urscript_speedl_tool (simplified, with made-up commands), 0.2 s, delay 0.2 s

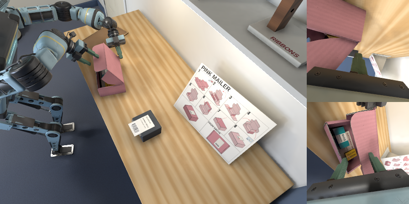R -333 741 753, 61 78 14, 76 -62 17, 61. L -201 826 868, 31 57 -76, 93 -1 37, 0. Base. Camera 1694, 0 84 54, 100 0 0

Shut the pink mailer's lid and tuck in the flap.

right: speedl(in_tool([0.000, 0.000, 0.000, 0.00, 0.00, 0.00]), a=5)
right: rq_move(114)
left: speedl(in_tool([-0.058, -0.088, -0.060, 0.26, 0.04, 0.19]), a=5)
left: rq_move(255)
set_base([0.000, 0.000, 0.00])
